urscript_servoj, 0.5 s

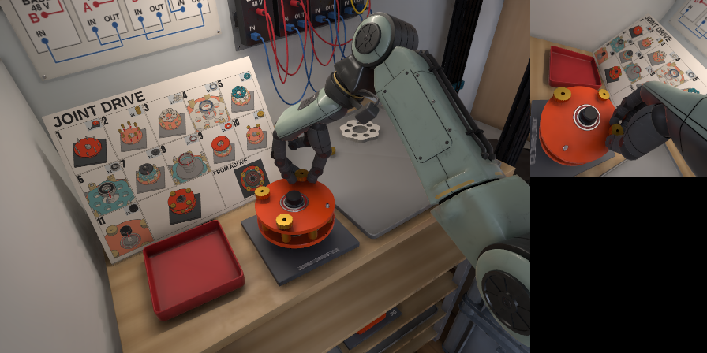R joints 13 12 108 30 -96 -46, 580 3 113, 0 0 -100, 72 69 0, 17, tips 23 38 149, 31 74 151, 7 73 149, -13 50 70. Torso joints 681. Base. Camera 155 265 504, 72 -31 -62, -48 -87 -11
servoj([0.2213, 0.2049, 1.8917, 0.5273, -1.6833, -0.8108])
rq_move(218)
set_thumb([0.023, 0.038, 0.149])
set_index([0.031, 0.074, 0.151])
set_middle([0.007, 0.073, 0.149])
set_ring([-0.013, 0.050, 0.070])
set_torso([0.681])
set_base([0.000, 0.000, 0.0000])

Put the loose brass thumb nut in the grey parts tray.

servoj([0.2435, 0.3153, 1.7521, 0.6648, -1.8613, -1.1277])
rq_move(252)
set_thumb([0.023, 0.069, 0.136])
set_index([0.028, 0.055, 0.144])
set_middle([0.007, 0.060, 0.143])
set_ring([-0.013, 0.052, 0.067])
set_base([0.000, 0.000, 0.0003])
